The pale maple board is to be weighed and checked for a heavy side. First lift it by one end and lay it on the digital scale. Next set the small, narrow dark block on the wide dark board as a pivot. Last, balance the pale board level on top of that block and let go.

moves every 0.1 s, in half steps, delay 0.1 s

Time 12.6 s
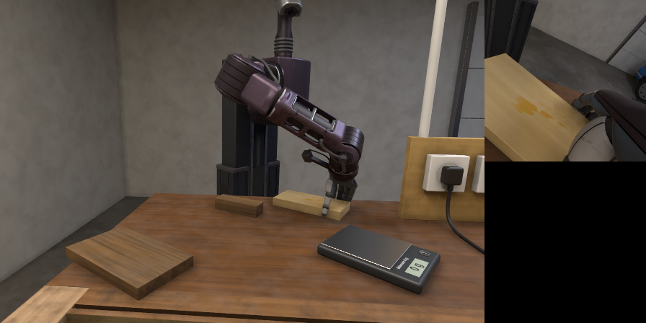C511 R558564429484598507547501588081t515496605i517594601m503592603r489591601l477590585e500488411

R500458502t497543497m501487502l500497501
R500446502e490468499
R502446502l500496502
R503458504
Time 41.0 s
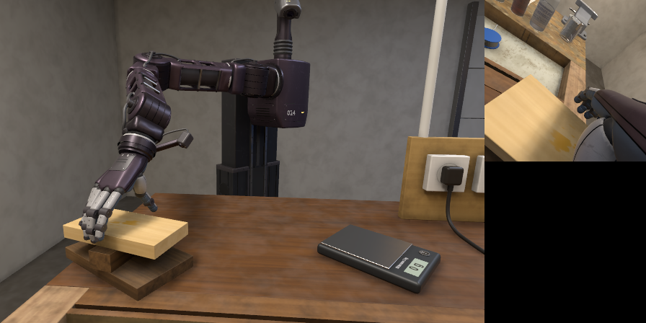C511 R456550365505600500468502405081t514476596i518607591m503602598r489602595l477596580e443482448

R508416513t500501500i500496504
R515410532
R524414551i500499501
R530424566e479492548
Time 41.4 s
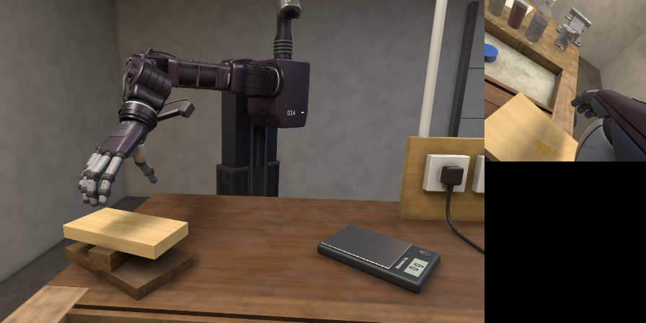C511 R458533368504600500468501405081t513477596i518602597m503602598r489602595l476598577e439479455

R530442564e482496543
R524460551
R515476532
hold
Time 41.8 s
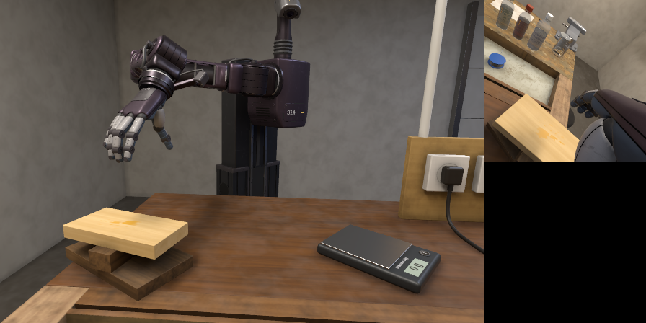C511 R462522380504600500468501405081t513478596i518601597m503602598r489602595l476598577e436478463

hold
hold
hold
R504500501
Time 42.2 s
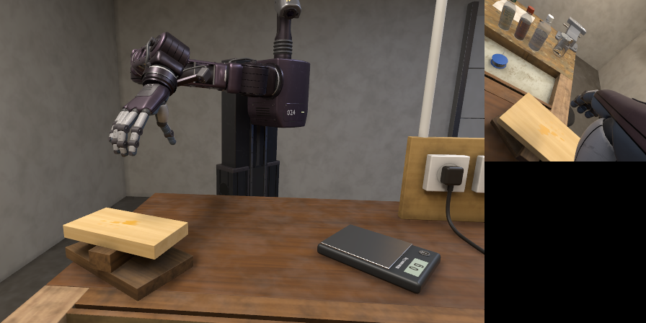C511 R462521381505600500468502405081t513478596i518601597m503602598r489602595l476598577e436478463

hold
hold
hold
hold
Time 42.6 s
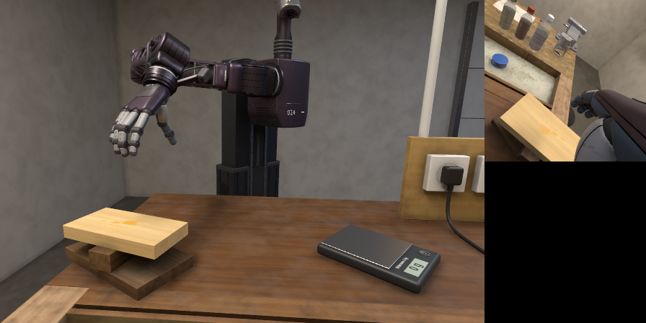C511 R463521381505600500468502405081t513478596i518601597m503602598r489602595l476598577e436478463

hold
hold
hold
hold
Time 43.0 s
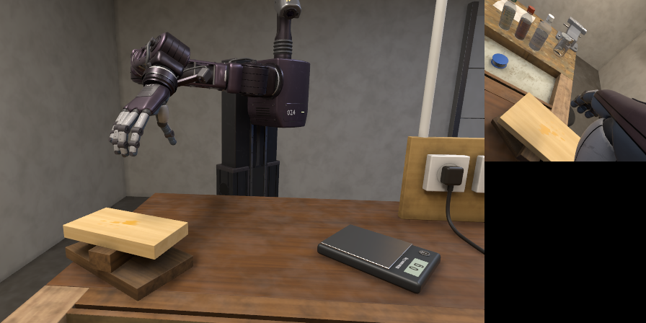C511 R463521381505600500468502405081t513478596i518601597m503602598r489602595l476598577e436478463

done
